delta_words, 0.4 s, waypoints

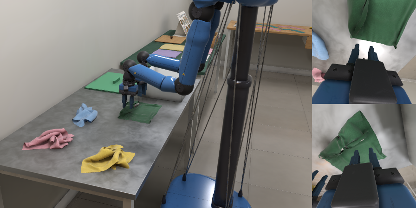R -58 725 1910, -2 100 1, 62 1 78, 30. L -127 725 1710, -3 100 1, 96 3 -28, 30. Base. Camera 1612, 2 38 92, 100 -4 0

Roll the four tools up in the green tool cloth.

R left 11 down 6 away 1 tipnear 1 cw 28 L left 9 down 6 away 4 tipright 1 B500500500
